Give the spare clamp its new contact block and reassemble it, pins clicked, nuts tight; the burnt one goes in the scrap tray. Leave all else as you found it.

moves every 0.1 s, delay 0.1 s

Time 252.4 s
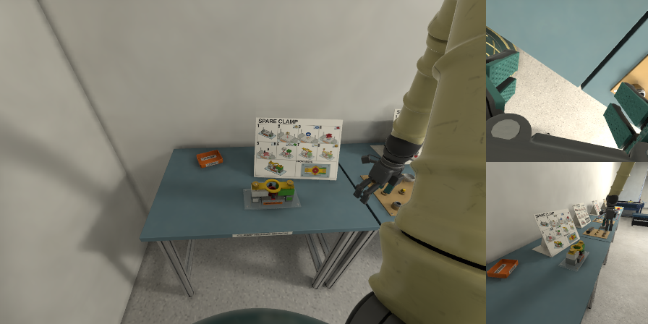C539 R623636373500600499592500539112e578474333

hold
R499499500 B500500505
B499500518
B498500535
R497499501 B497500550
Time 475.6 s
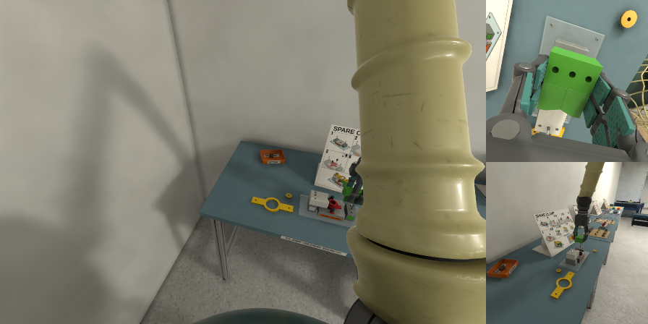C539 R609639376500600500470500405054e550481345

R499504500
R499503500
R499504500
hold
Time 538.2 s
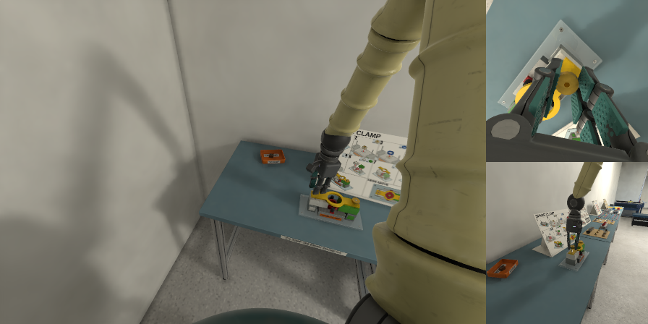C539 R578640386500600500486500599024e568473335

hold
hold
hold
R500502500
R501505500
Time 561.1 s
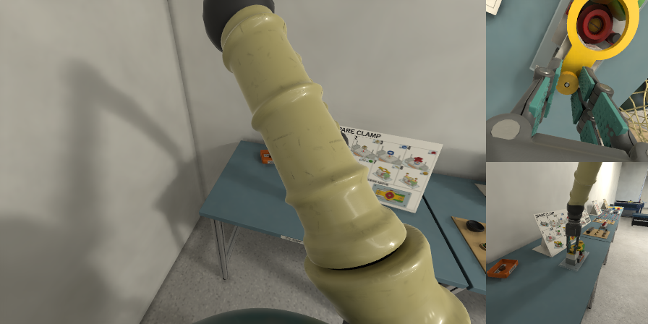C539 R578645386500600501483501402025e499503350

R500503496499554500500e478524504
R500503496499543500510e484519503
R500503496498521500508e494510503
hold
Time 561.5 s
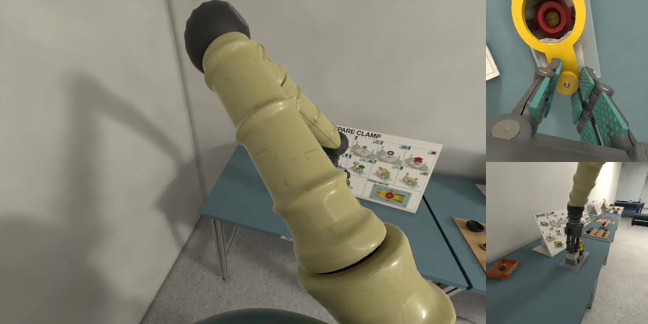C539 R578645386500600501421501439025e491511351

hold
R500500500500488500500
R500500500500466500500e509490499
R500500500500451500500
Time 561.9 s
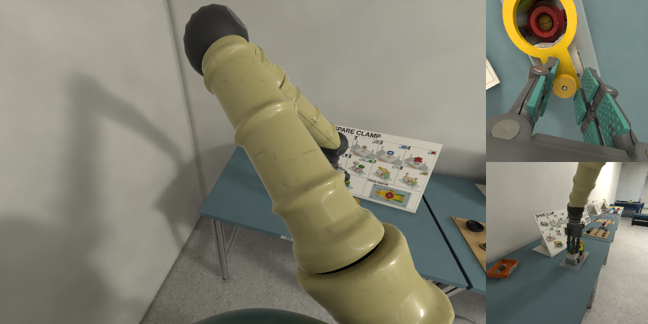C539 R578645386500600500422500437033e491511352

R500500500500446500500e519480497
R499500500500445500500
R498499500500445500500e524479497
R499499500500445500500
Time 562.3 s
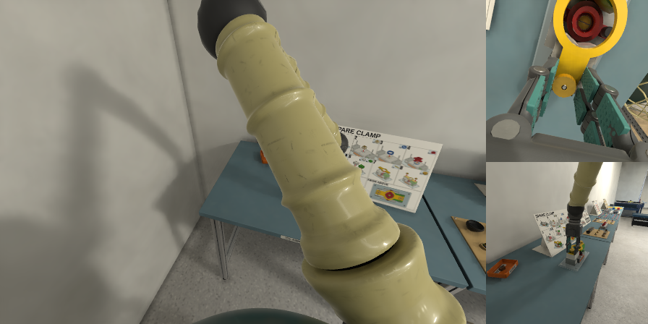C539 R578645386500600500487500401033e499503351

R499500500500444500500e530477496
R500499500500443500500
R500499500500443500500e538476494
R500499500500443500500
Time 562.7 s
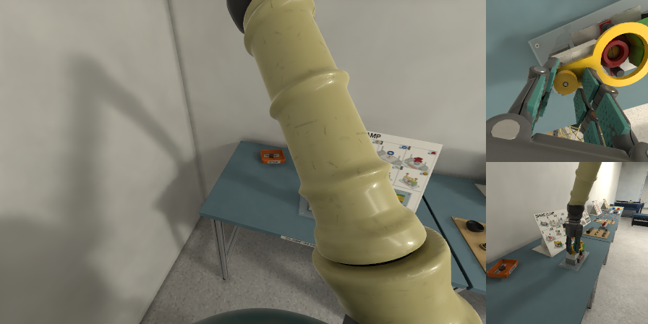C539 R578645386500600500565500424033e512493349

R500499500500443500500e542479493
R500499500500443500500
R499499500500442500500
R499499501500442500500e543486492
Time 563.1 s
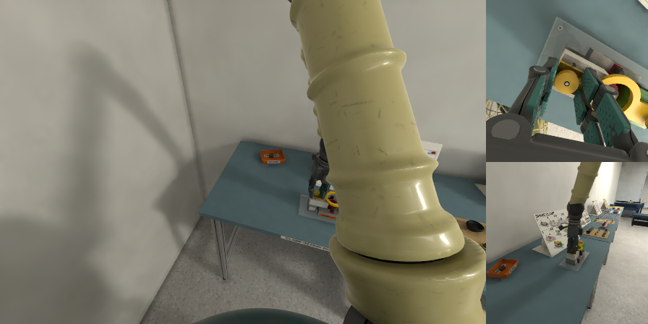C539 R578645386500600500600500499033e531484346

R500499500500443500500
R500499500500444500500
R500499500500443500500e536493493
R500500500500443500500
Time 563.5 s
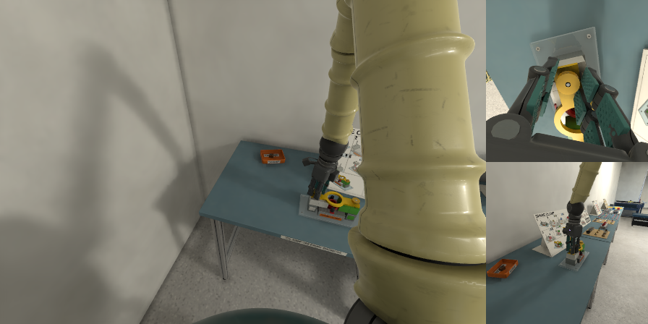C539 R578645386500600500566500575033e550479343

R499500500500443499500
R499499500501443500500
R499499499500444500500e532498493
R500499500500444500500
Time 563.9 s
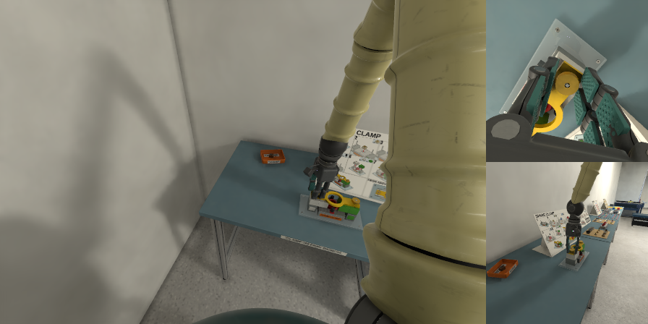C539 R578645386500600500486500599033e565477340

R500500500500443499500
R499500500500443500500e531502494
R500499500500443500500
R500499500500450500478
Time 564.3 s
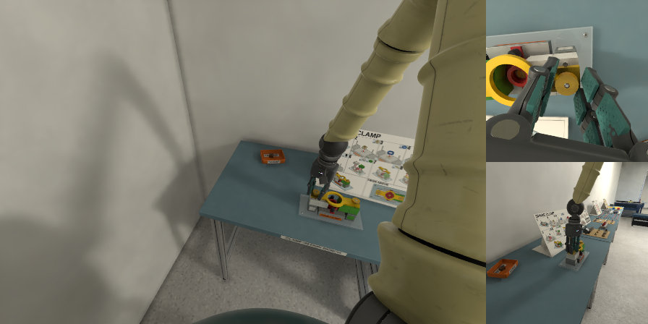C539 R578645386500600500416500554033e578477337

R500500500500472500500
hold
hold
hold
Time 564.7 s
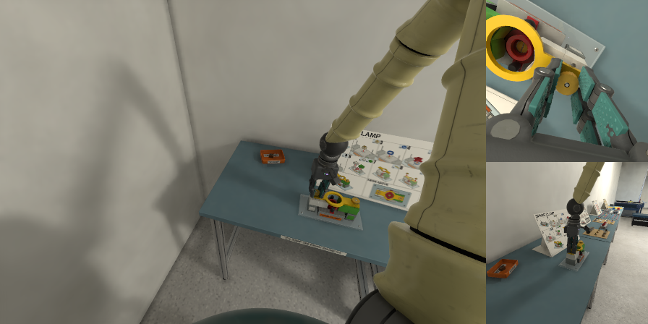C539 R578645386500600499401500510024e586479336

hold
R500499499501522500500
R500499499500545500500
R500500499500554500500e464496508
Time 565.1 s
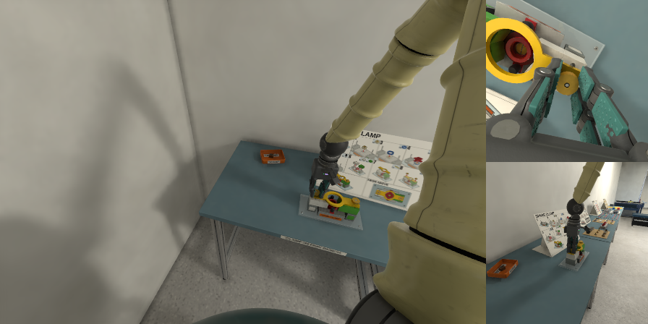C539 R578645386500600500403500522024e584478336

R500500499500554500500
R500500499500554500500
R500500499500555500500
R500500499500555500500
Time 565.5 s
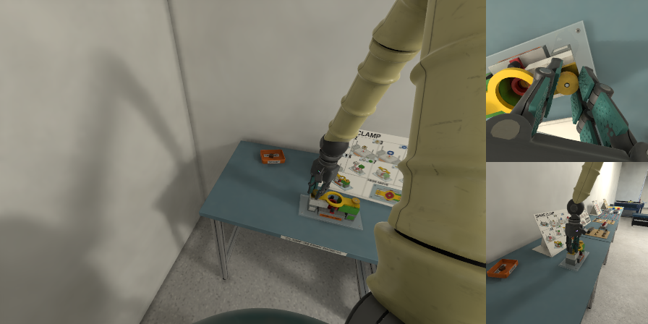C539 R578645386500600500448500585024e571477339

R500500499499554500500e464502508
R500500499499554500500
R500500499499554500500
R500500498499554499500
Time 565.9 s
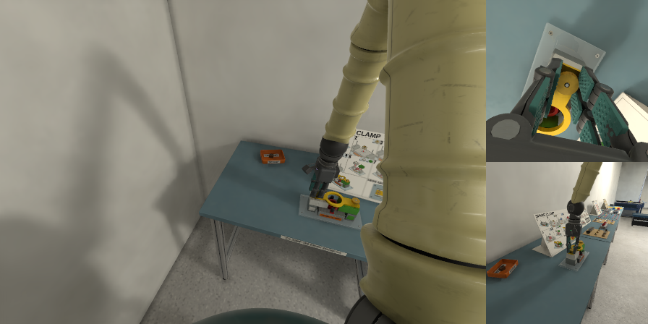C539 R578645386499600500526500597024e558478341

R500500498499554499500e458508508
R500500498499554500500e457510509
R500501498499553500500
R500501498499553500500
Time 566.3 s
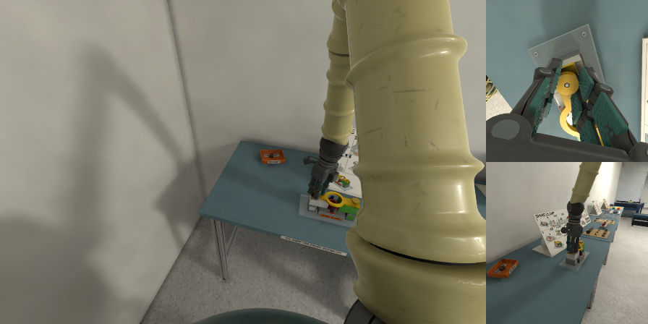C539 R578645386500600501588500548024e543480344

R500501498499554500500e452519509
R500501497499554500500
R500501497499554500500
R500501497499554500500e455526508
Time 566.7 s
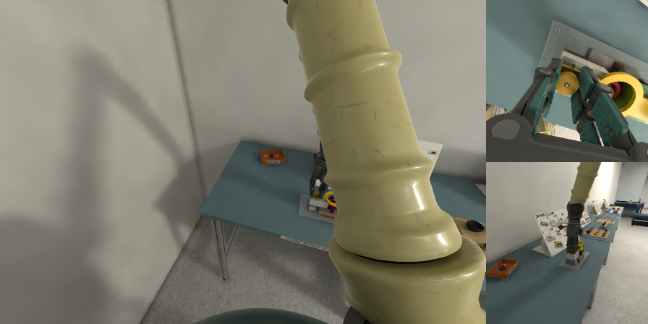C539 R578645386500600501596500471024e525486347

R500501497499553500500
R500501497499550500500
R500501497499546500500e469524506
R500502497499541500500
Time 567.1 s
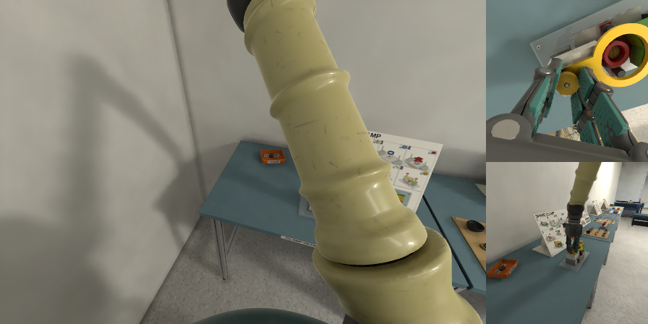C539 R578645386500600501547501412024e509496349

R500502497499536500500
R500502497499532500500e482516504
R501502497499529500500
R500502497499528500500
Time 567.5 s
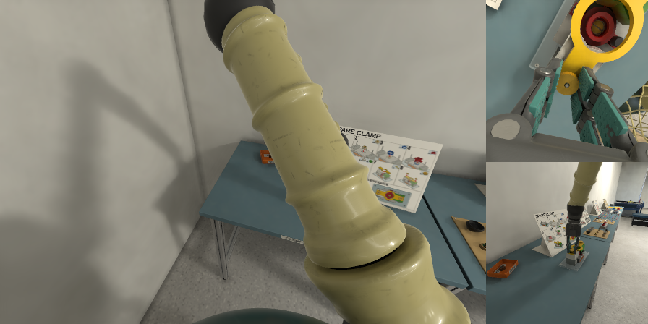C539 R578645386500600501494501400024e499503351

R500502497499528500500e487514502
R500502497499529500500
R500502497499529500500
R500502496499529500500e489513503
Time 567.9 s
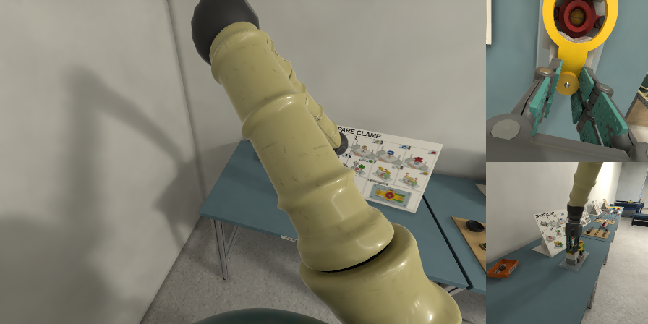C539 R578645386500600501454501411024e494508351

R501502496499527500500e489513503
R500502496499517500500
R500499499500498500500
hold
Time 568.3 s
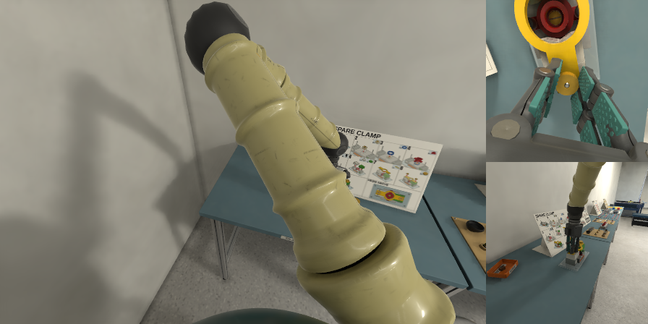C539 R578645386500600501427501431024e491511351

hold
hold
hold
R500499500500498500514
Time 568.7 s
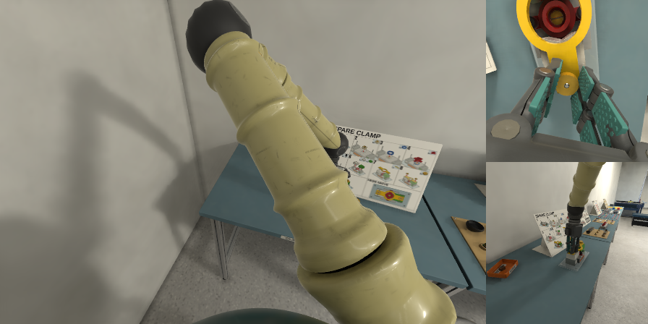C539 R578645386500600501430501428024e492511351

hold
hold
hold
hold
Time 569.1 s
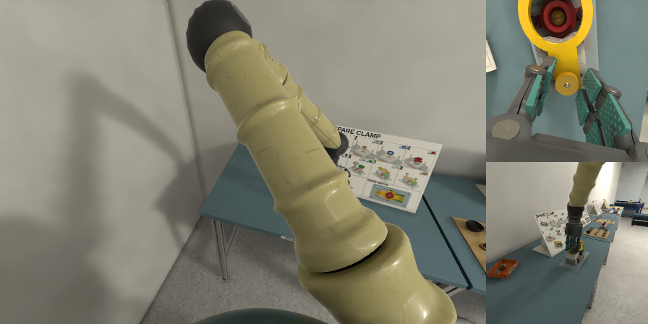C539 R578645387500600501431501427038e492510352

R499496499
R499491499
R500487499
R500485499e494496493
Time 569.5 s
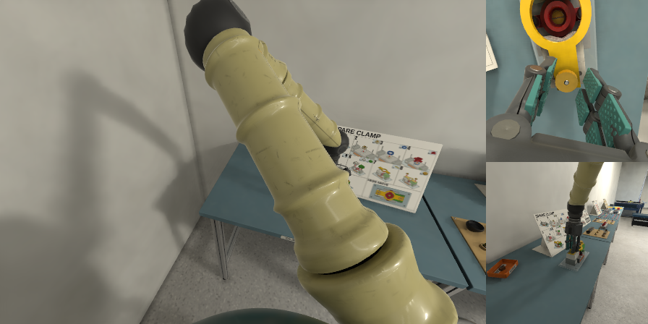C539 R578643386500600501431501427038e492509351

R499482497e492494490
R497479493499500500532e492487486
R496470488e503468477
R495462485500500500500e515450466
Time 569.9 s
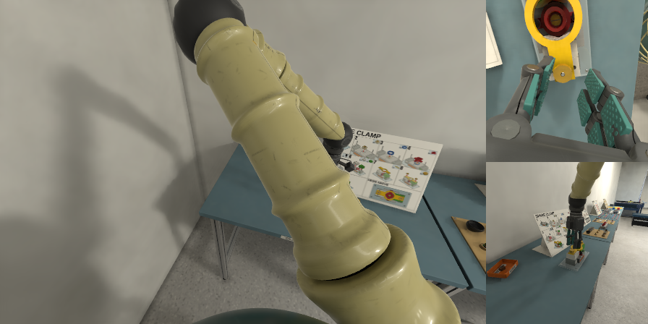C539 R577634384500600501431500427052e489506346

R496459483e514451463
R496462485e512459464
R496473489e510469471
R497483493e508480481
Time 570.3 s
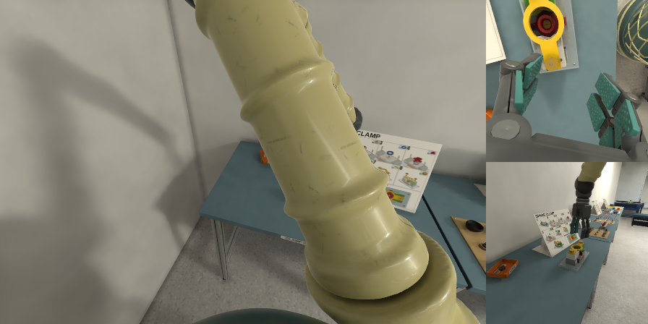C539 R575618378500600501431501427070e494486331

R500492497e504490491
R500497499e502497497
hold
hold
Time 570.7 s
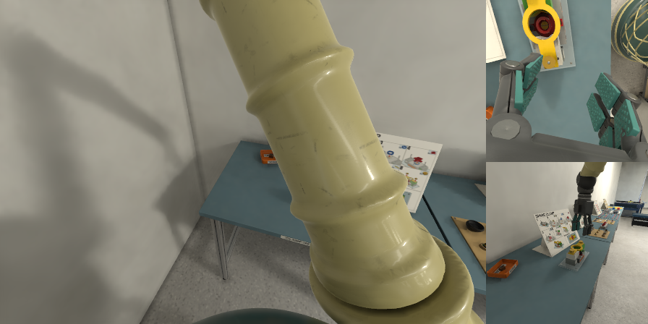C539 R575615376500600501431500427070e497481326

hold
R500500500
hold
hold
hold
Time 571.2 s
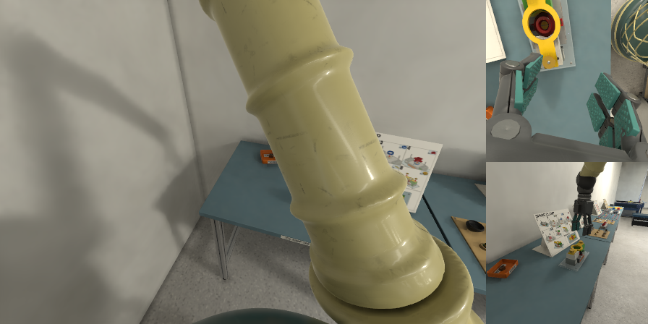C539 R575615376500600501431500427070e497481326

hold
hold
hold
hold
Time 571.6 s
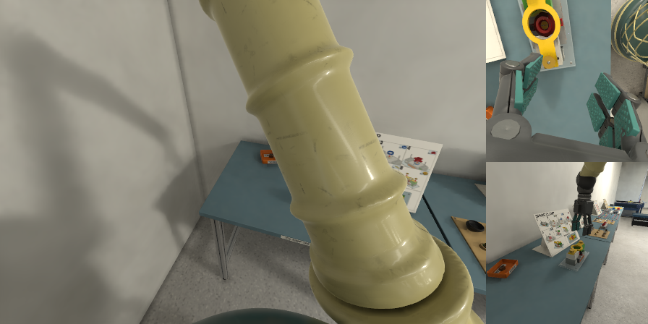C539 R575615376500600501431500427070e497481326

hold
hold
hold
hold
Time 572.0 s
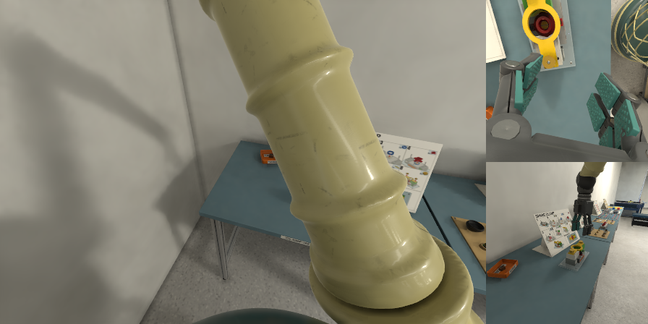C539 R575615376500600501431500427070e497481326

done
